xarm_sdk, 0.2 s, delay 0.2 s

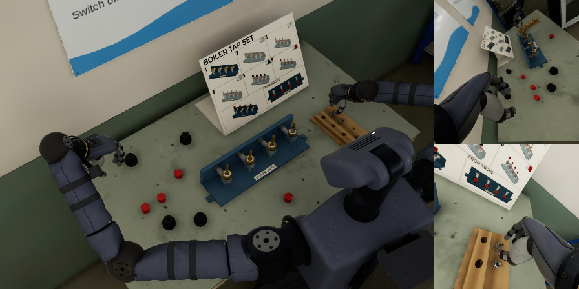R 546 -354 852, 0 0 -100, 100 -9 0, 14, tips 15 26 125, 15 67 125, 6 43 74, -10 41 66, -22 39 60. L 481 481 1093, 1 0 -100, -44 90 0, 35, tips 15 -22 124, 24 -72 125, 6 -72 126, -10 -40 66, -21 -39 59. Base. Camera -253 512 2139, 53 -25 -81, -43 -90 0
right.set_servo_cartesian([546.2, -354.2, 852.2, -179.8, 0.0, 84.9])
right.set_gripper_position(125)
right.move_thumb(15.3, 26.4, 124.7)
right.move_index(14.8, 67.4, 125.4)
right.move_middle(6.5, 43.5, 73.9)
right.move_ring(-9.9, 40.5, 65.8)
right.move_little(-21.6, 39.3, 59.9)
left.set_servo_cartesian([480.5, 481.0, 1093.3, -179.9, 0.3, -153.8])
left.set_gripper_position(309)
left.move_thumb(14.5, -21.9, 124.3)
left.move_index(23.6, -71.5, 125.4)
left.move_middle(6.3, -71.9, 125.7)
left.move_ring(-9.8, -39.9, 65.7)
left.move_little(-21.4, -38.8, 59.4)
base.move(0.0, 0.0, 0.0)

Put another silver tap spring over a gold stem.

right.set_servo_cartesian([546.3, -353.9, 848.6, -180.0, 0.0, 84.9])
right.set_gripper_position(122)
right.move_thumb(15.4, 26.0, 124.7)
right.move_index(14.8, 67.5, 125.3)
right.move_middle(6.3, 43.0, 73.4)
right.move_ring(-10.0, 41.2, 65.2)
right.move_little(-21.4, 39.4, 60.0)
left.set_servo_cartesian([480.4, 481.0, 1093.3, -179.9, 0.3, -153.8])
left.set_gripper_position(306)
left.move_thumb(14.7, -21.6, 124.3)
left.move_index(23.6, -71.9, 125.4)
left.move_ring(-9.9, -39.8, 65.1)
left.move_little(-21.2, -38.9, 59.5)
